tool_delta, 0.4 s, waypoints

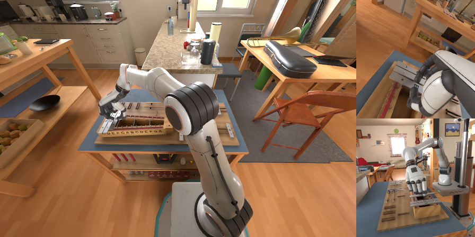R -360 520 459, -1 99 -17, -100 -1 5, 6, tips 25 47 155, 26 84 156, 9 64 89, -14 60 80, -31 59 73. Base. Head 0 48. Camera 1348, 0 74 67, 100 0 0

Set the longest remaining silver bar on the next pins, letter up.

R500508504501499499494t501512495i502490495m500500500r500500500l501500500 B500500500 E501500
